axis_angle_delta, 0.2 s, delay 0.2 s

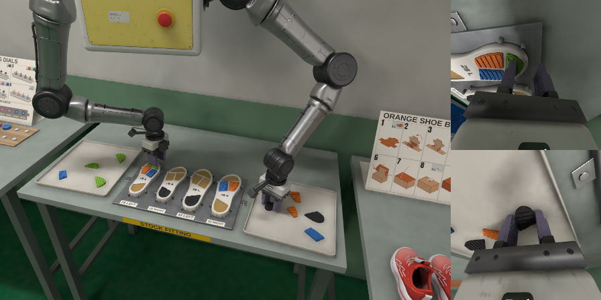R -92 -396 20, 0 0 -100, 66 75 0, 35. L 99 33 47, 0 0 -100, 86 -50 -1, 35. Base. Camera -895 -210 767, 83 -2 -55, 1 -100 5

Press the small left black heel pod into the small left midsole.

right position: 0.0 0.0 0.0; rotation: -0.45 0.89 0.02 0.1; gripper: 2.3
left position: 0.1 0.0 -1.1; rotation: -0.18 -0.98 0.13 0.3; gripper: 3.5
base: 0.0 0.0 0.0
